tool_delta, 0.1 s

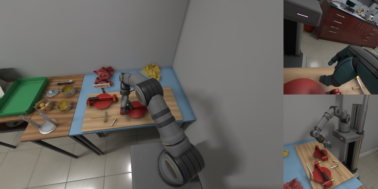R -83 658 379, 30 94 -16, -48 0 -88, 19, tips 13 17 104, 13 62 105, 5 36 62. Base. Camera 775, 0 79 62, 100 0 0

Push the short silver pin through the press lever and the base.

R493518496491500524499t500500500i500499500m500500500
